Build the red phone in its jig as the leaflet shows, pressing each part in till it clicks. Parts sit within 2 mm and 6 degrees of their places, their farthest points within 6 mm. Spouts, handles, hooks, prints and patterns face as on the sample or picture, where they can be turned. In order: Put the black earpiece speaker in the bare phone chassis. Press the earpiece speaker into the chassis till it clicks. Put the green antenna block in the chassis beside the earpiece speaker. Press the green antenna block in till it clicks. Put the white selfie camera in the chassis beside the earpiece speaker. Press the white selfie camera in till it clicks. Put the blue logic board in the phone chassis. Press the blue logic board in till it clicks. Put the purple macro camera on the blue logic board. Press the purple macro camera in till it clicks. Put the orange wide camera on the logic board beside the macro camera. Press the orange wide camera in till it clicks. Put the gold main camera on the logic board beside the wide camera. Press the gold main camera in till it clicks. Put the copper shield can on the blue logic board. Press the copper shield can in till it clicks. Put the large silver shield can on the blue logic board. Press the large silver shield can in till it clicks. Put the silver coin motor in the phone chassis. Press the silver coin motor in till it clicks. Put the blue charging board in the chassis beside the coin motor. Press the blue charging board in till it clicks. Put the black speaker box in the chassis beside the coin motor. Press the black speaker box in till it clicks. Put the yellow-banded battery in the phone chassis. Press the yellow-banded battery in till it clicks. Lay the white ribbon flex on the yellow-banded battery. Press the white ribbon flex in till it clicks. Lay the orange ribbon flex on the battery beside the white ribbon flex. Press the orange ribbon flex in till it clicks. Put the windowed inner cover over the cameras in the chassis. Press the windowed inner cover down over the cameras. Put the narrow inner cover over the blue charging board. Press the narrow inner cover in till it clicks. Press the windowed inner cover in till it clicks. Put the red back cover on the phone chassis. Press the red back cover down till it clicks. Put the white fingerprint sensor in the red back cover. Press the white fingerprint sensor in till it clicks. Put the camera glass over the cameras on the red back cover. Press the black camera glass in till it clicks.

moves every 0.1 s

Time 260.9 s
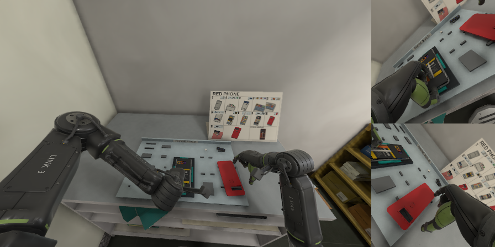C537 R562623327500600500460499592061t515495624i515598625m506544574r490540566l478539559e584628255 L495634312500600500495500400013t517473607i517435608m506456568r490458560l478460555e427557313

hold
Li500502499
L500500499t500499500i500501500
Lt500501500i500499500
Lt500504500i500497500
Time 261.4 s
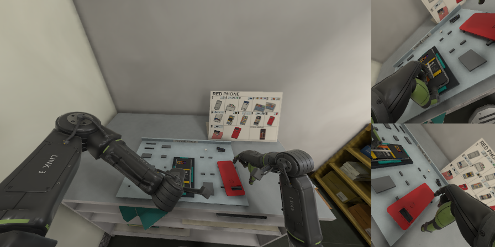C537 R562623327500600500460499592061t515495624i515598625m506544574r490540566l478539559e584628255 L495634312500600500495500400013t517472607i517434608m506456568r490458560l478460555e427557313

Lt500505500i500496500
L499498499t500503500
L499496499i499497500m500500501r500500501
L500496499m500500502r500500502l500500501
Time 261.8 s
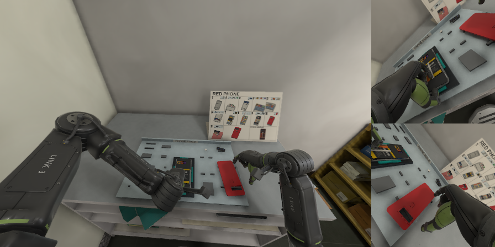C537 R562623327500600500460499592061t515495624i515598625m506544574r490540566l478539559e583628255 L495634312500600500495500400019t517477607i517430608m506456568r490459560l478460555e427556313

Li500499500m500500504l500501503
Lm500500504r500500502l501502503
L499499499i500501500m500500504r500500502l501501503
Lt500495500i501505500m500500503r500501504l501500502
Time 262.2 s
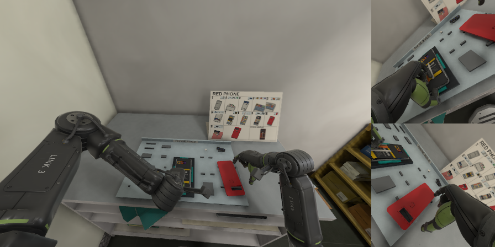C537 R562623327500600500460499592061t515495624i515598625m506544574r490540566l478539559e583628255 L495634312500600500495500400019t517477607i517429608m506456573r490459563l479461558e427556313

L500499499i500505500l500500502
Li501505500l500500501
L501499500t500498500i500505500
L502500500i501505500
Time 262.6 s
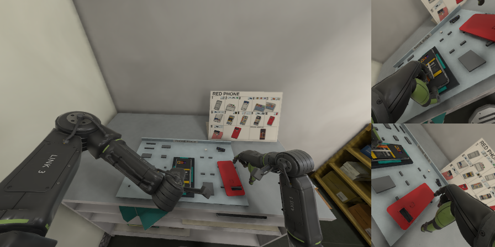C537 R562623327500600500460499592061t515495624i515598625m506544574r490540566l478539559e584628255 L495634312500600500495500400011t517472607i518435608m506456574r490460566l479461560e428556313

Lt500498500
L501499499t500497500
L501499499t500496500
L500500499t500497498i500504498m500500499r500500499l500500499
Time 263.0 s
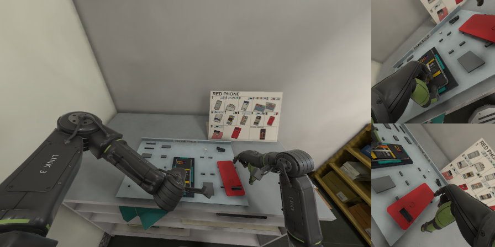C537 R562623327500600500460499592061t515495624i515598625m506544574r490540566l478539559e583628255 L496634312500600500495500400007t517469607i518439608m506456574r490460566l479461560e428557313

L499502499t500498500i499500500m500501500r499500500l500499500
L499504499m500500501l501500500
L499505499i500498501m500500501l500500501
L499508499
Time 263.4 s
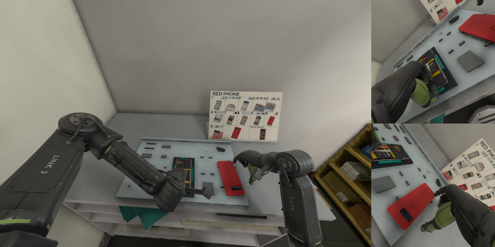C537 R562623327500600501460499592061t515495624i515598625m506544574r490540566l478539559e584628255 L496635312500600501495501400003t517466606i518440607m506457575r490460566l479461560e428558313

L499512500t500501501i499498502e503504501
L499515500i499497502
L499516500i499497503
L499516500t500502503i499497504
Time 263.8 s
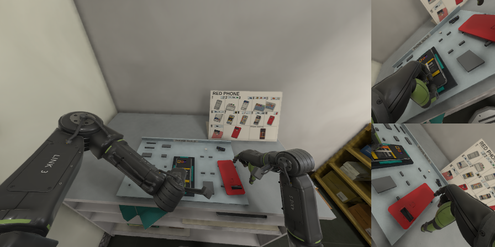C537 R562622328500600501460499592061t515495624i515598625m506544574r490540566l478539559e584628257 L496634313501600502495502400003t517466604i518440605m506457575r490460566l478461560e429557314

Lt501499502i500500502m500500499r500500499l501500499
Lt501493499i501505499m500500497r500500497l501500497
Lt502488496i502510497
Lt502488496i502511497m500500497r500500497l501500497
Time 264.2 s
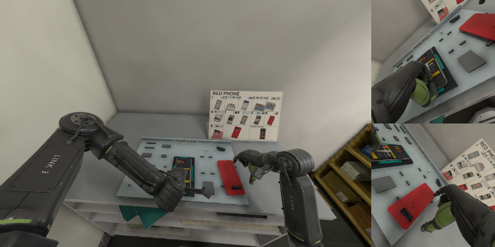C537 R562622328500600501460499592061t515495624i515598625m506544574r490540566l478539559e584628256 L496635314501600502496502400000t518458600i520444602m506457572r490460564l479461557e429557314

L499514497t502493499i501507499m500500497r500500497l501500497
L500516495t501498501i500503502m500500497
L500519495t500501503i499501504m500500497r500500497l500500498
L500520495t500503504i499500504m500500497r500499497l500500498
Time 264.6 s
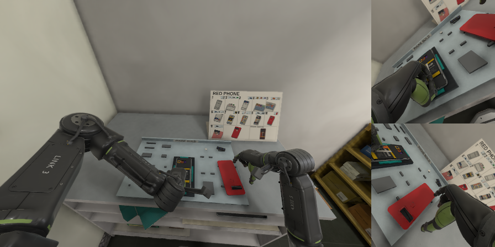C537 R562622328500600501460499592061t515495624i515598625m506544574r490540566l478539559e584628256 L496636314502600503496503400000t518458600i520445601m506456568r490460560l479461555e429558314

Lt500505505i499498505m500500497l500499498
Lt500506506i499497506m500500497r500499497l500499498
Lm500499498r500499499
L499517495t500507506i498496506m500499500l500499500
L499507494m500500502r500500502l500500502
L499497494t500508507i498495507m500500502
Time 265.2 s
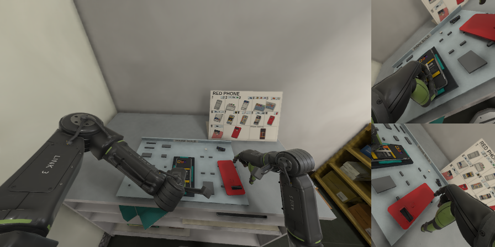C537 R562622328500600501460499592061t515495624i515598625m506544574r490540566l478539559e584628256 L496635314501600502496502400000t517459601i519444602m506456566r490459558l478459553e429557313

L499494496t500508505i499495505m500500502r500500503
L499495498t500507503i499495503m500499504r500501504l500500502
L499493498t500506501i499495501m500499504r500501505
L500490499i499496501m500500506r500501505l501502503e501491500
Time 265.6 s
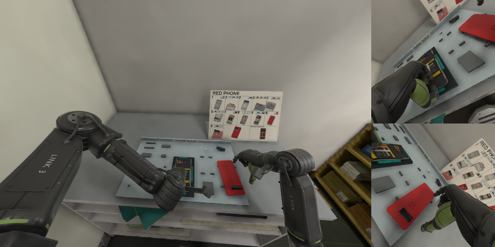C537 R562622327500600500460499592061t515495624i515598625m506544574r490540566l478539559e584628256 L496633312500600500495500400007t517468606i518438607m506455570r490460563l478460555e428556313

L500490504m500500502r500500502l501502503e500490499
L500492511m500500502r500500502l501501503e495490499
L501495520m500501501
L501495527m500501501
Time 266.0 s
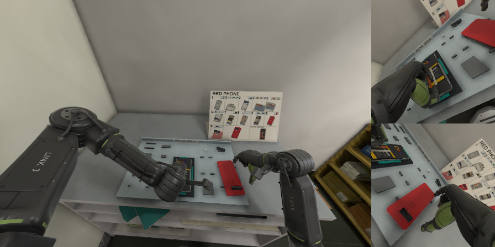C537 R562623327500600501460499592061t515495624i515598625m506544574r490540566l478539559e583628255 L496630317500600500495500400010t517470606i517435608m507456573r490460566l479461559e427553312

L501498533m500501501
L502499538t500502500i500498500e497497498
L502501537e499498499
L502502532
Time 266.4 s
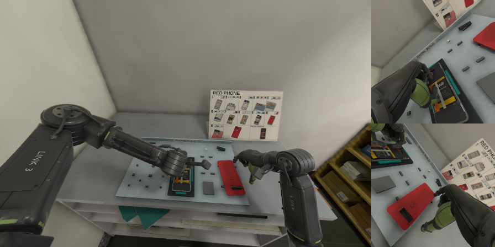C537 R562622327500600500460500592061t515495624i515598625m506544574r490540566l478539559e584628256 L497629333499600500495500400012t517472606i517434608m507457574r490460566l479461559e425550312

L502503525
L501505517
L500504508
L499502502
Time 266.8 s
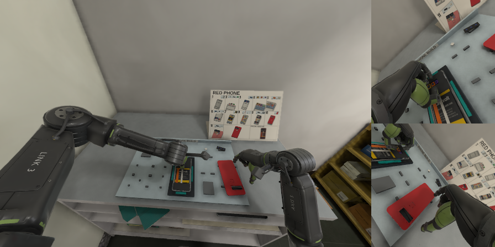C537 R562622327500600500460499592061t515495624i515598625m506544574r490540566l478539559e584628256 L497631341500600500495500400013t517472606i517433608m507457574r490460566l479461559e425552312

L499502500
L500502500
L500501499e503497501
L500500499e503497501
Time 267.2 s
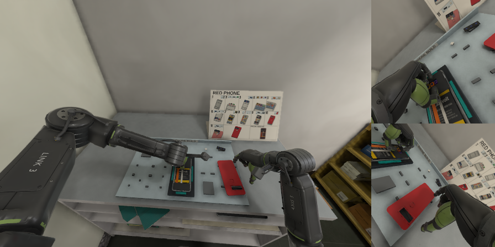C537 R562622327500600500460500592061t515495624i515598625m506544574r490540566l478539559e584628255 L497633341500600500495500400013t517472606i517433608m507457574r490460566l479461559e426553312

Re499500500 L500501499
L499503499
L499501499500501500500
L499500499500503500500
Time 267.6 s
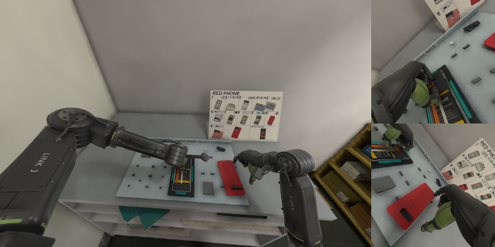C537 R562623327500600501460499592061t515495624i515598625m506544574r490540566l478539559e583628255 L497634341500600500495500400013t517472606i518434608m507457574r490460567l479461559e425553312

L499500499500504500500
L499500499500503500500
L500500499500502500500
hold
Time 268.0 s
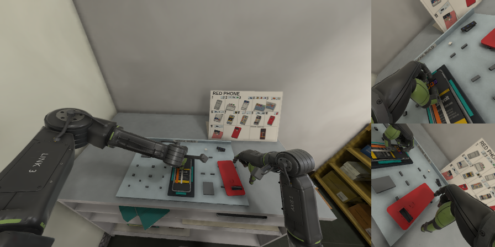C537 R562623327500600501460499592061t515495624i515598625m506544574r490540566l478539559e583628255 L497634341500600500490500400013t517472606i518434607m507457574r490460566l479461559e424553312

hold
L499500499500501500500
L499500499500502500500
L500500499500502500500i499500501
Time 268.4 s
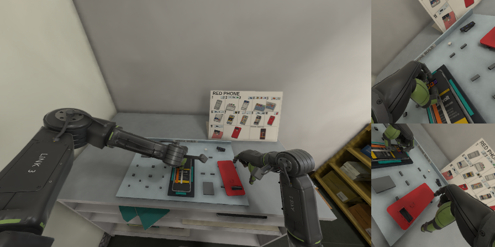C537 R562623327500600500460499592061t515495624i515598625m506544574r490540566l478539559e583628255 L497634341500600501488501401013t517472606i518434607m507457574r490460566l479461559e424553311

hold
Li499499501
L499502499
L499506499
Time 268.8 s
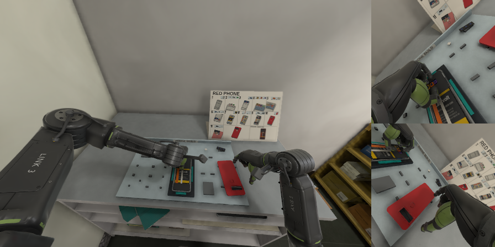C537 R562623327500600500460499592061t515495624i515598625m506544574r490540566l478539559e583628255 L497634342500600501488501401012t517472606i517434607m507457574r490460567l479461559e424553312

L499510499
L499514499e503507501
Re500500501 L499518499t500501501e505508502
L499519499t500501502
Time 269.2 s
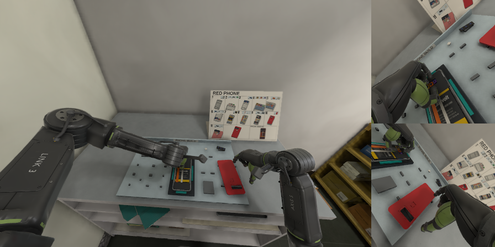C537 R562622328500600501460499592061t515495624i515598625m506544574r490540566l478539559e584628257 L498635343501600502488502401012t517472604i517433606m507457574r490460567l479461559e424554313

L499520499t500498501i500502501r500500499
L499520499t501493500i501507499m500500497r500500497l500499498
L499520499t502487497i502512496l500500497
Lt502487498i502513496m500500497r500500497
